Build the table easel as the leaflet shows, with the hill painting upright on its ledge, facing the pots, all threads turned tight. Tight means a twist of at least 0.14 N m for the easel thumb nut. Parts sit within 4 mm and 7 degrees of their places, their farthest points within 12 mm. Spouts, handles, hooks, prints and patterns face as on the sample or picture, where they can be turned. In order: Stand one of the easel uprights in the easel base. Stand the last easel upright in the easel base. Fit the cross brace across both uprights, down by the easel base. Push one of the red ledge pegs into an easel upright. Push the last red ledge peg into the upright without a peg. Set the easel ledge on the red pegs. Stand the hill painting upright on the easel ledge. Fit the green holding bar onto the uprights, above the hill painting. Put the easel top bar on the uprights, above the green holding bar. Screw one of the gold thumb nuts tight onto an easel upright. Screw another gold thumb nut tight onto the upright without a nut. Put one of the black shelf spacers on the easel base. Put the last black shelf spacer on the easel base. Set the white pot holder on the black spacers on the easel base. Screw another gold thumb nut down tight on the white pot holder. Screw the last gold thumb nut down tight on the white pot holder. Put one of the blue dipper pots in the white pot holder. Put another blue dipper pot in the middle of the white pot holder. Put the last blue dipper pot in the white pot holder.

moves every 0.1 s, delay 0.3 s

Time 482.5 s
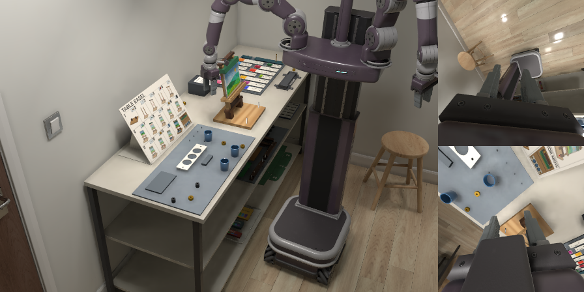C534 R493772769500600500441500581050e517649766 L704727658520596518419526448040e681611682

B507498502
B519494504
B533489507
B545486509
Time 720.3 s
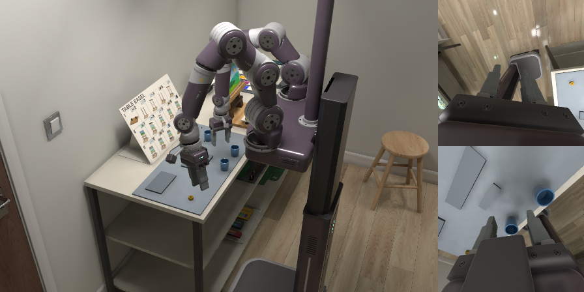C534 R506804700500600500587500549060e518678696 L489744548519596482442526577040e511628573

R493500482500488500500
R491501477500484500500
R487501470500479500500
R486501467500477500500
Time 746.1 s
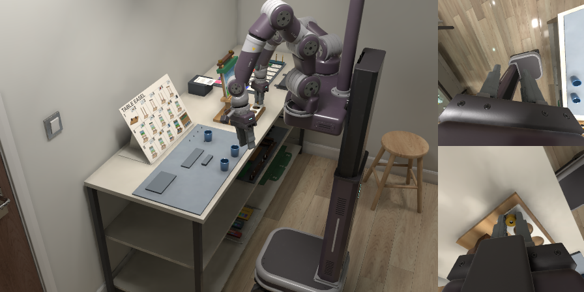C534 R560820826501600499545499411021e580704794 L530744607519596482442526577040e552628631

R501499500501552500500
R501499500500542500500
R501499500500528500500
R501499500500515500500
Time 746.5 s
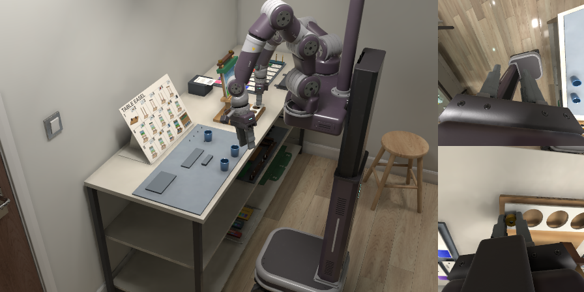C534 R560820826500600500466500406021e580704794 L530744607519596482442526577040e552628631

hold
hold
R500499500501499500510
hold
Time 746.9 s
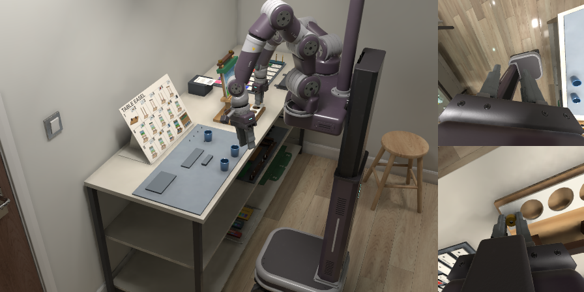C534 R560820826500600499442500418021e581704794 L530744607519596482442526577040e552628631

R501499499500500500500
hold
R501499499500496500500
R501499499500478500500
R501499499500459500500
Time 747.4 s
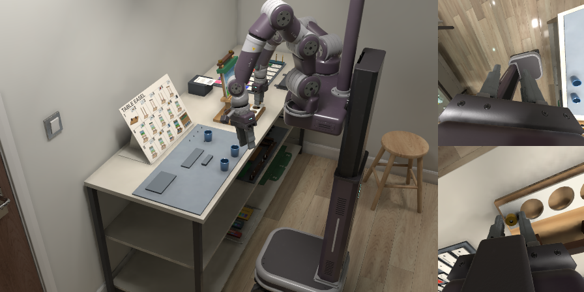C534 R560820826500600500443500418031e580704794 L530744607519596482442526577040e552628631

R501499500500449500500
R501499500500447500500
R501499499500447500500
R500499499500447500500
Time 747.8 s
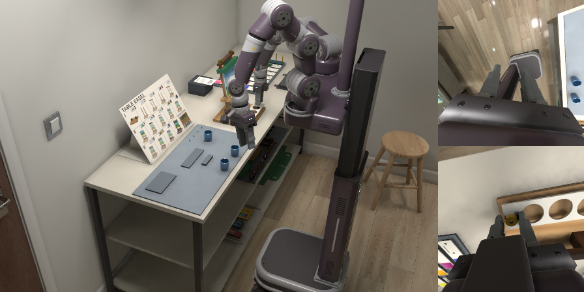C534 R560820826500600500480500402031e580704794 L530744607519596482442526577040e552628631

R500499499500448500500
R501499499500448500500
R501499499500447500500
R501499500500447500500
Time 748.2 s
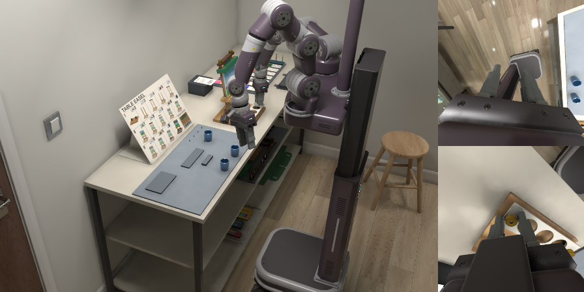C534 R560820826500600500556500417031e580704794 L530744607519596482442526577040e552628631

R501499500500447500500
R501499499500447500500
R500499499500448500500
R500499500500448500500
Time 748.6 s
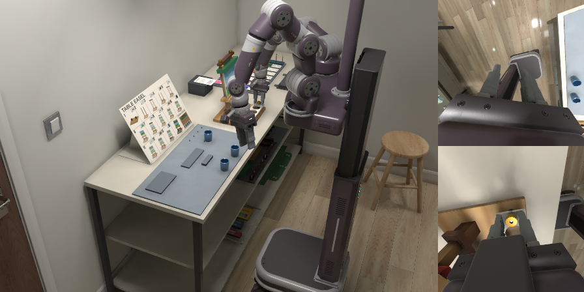C534 R560820826500600500598500481031e581704794 L530744607519596482442526577040e552628631

R501499500500447500500
R501499499500447500500
R501499499501447500500
R501499499501447500500
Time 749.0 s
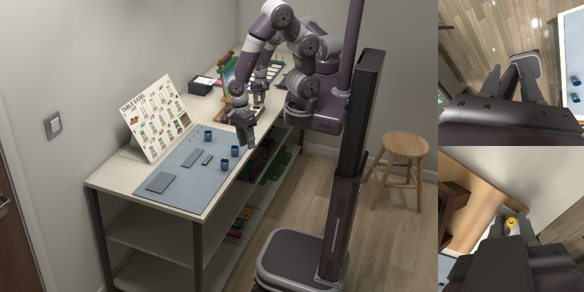C534 R560820826500600500583500555031e581704794 L530744607519596482442526577040e552628631

R501499499500447500500
R500499500500447500500
R500499500500447500500
R501499499501448500500
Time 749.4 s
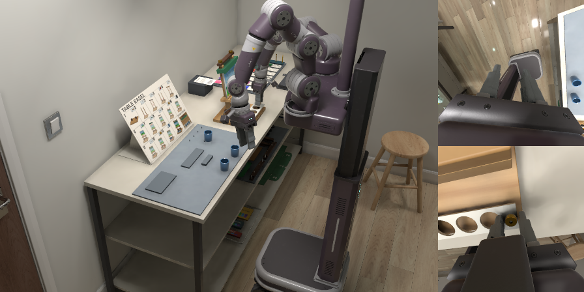C534 R560820826500600500520500598031e581704794 L530744607519596482442526577040e552628631

R501499499501447500500
R501499500500447500500
R501499500500448500500
R501499499501448500500
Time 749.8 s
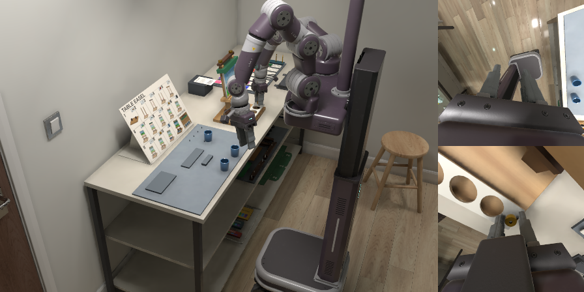C534 R560820826500600500444500583031e581704794 L530744607519596482442526577040e552628631

R500499499501448500500
R500499500500451500500
R501499500500469500500
R501499499500489500500
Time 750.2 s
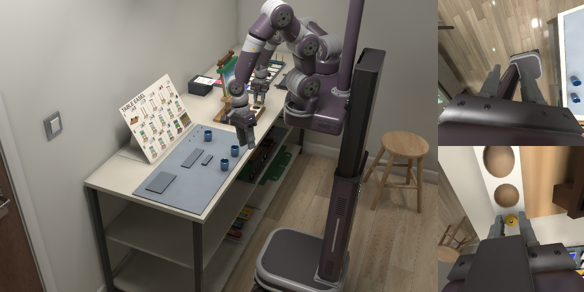C534 R560820826500600500402500520031e580704794 L530744607519596482442526577040e552628631

hold
R501499499500500500482
R501499500
hold
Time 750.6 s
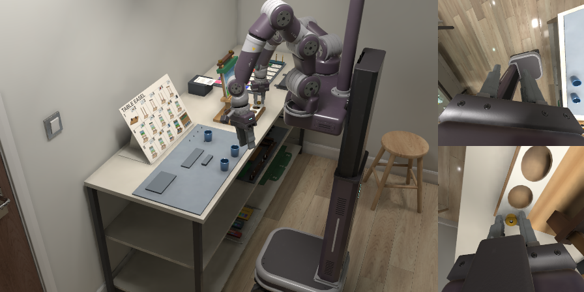C534 R560820826500600500402500482031e580704794 L530744607519596482442526577040e552628631

hold
R501499500500504500500
R501499500500523500500
R500499500500543500500
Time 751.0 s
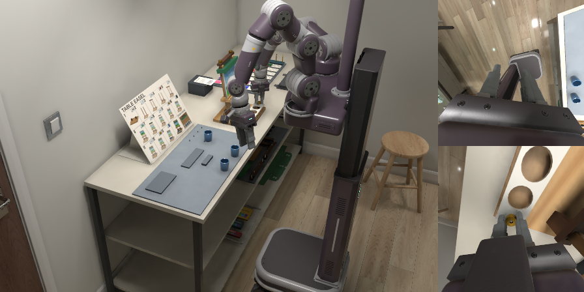C534 R560820826500600500402500482021e580704794 L530744607519596482442526577040e552628631

R500499500500553500500
R501499500500555500500
R501499500500555500500
R501499500500555500500
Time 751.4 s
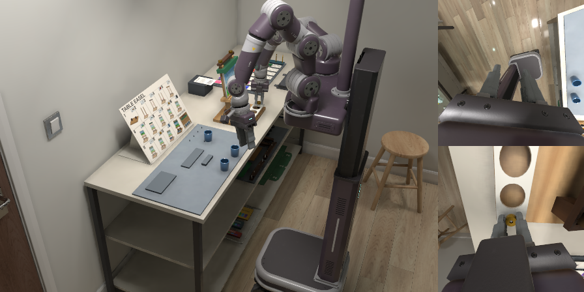C534 R560820826500600499406501535021e580704794 L530744607519596482442526577040e552628631

R501499500500555500500
R501499500500555500500
R500499500500555500500
R500499500500555500500
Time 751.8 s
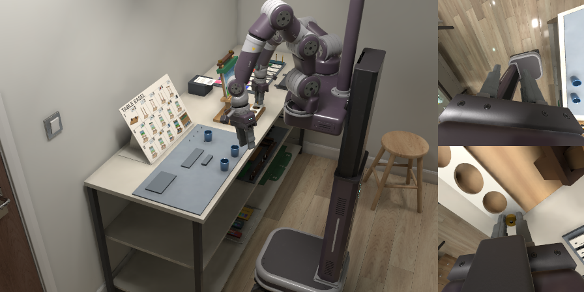C534 R560820826500600499461501592021e581704794 L530744607519596482442526577040e552628631

R500499500500555500500
R501499500500555500500
R501499500500555500500
R501499500500555500500
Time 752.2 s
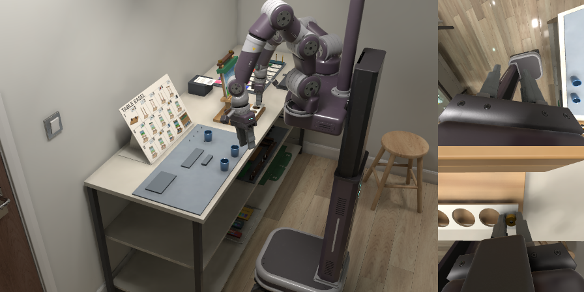C534 R560820826500600500541500591021e580704794 L530744607519596482442526577040e552628631

R501499500500555500500
R501499500500556500500
R501499500500556500500
R500499500500555500500
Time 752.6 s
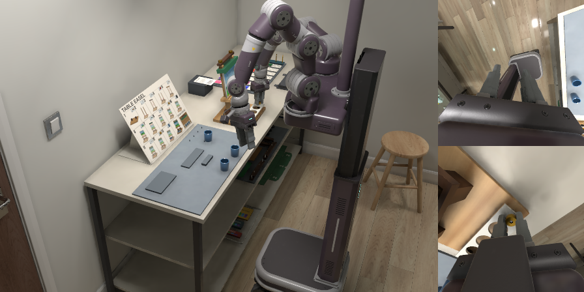C534 R560820826500600499595500533021e580704794 L530744607519596482442526577040e552628631

R500499500500555500500
R501499500501555500500
R501499500501555500500
R501499500500555500500
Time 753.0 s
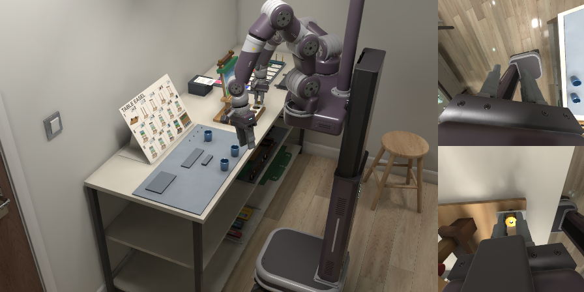C534 R560820826500600499593499462021e580704794 L530744607519596482442526577040e552628631

R501499500500555500500
R501499500500555500500
R501499500500555500500e502502498
R501499500500553500500
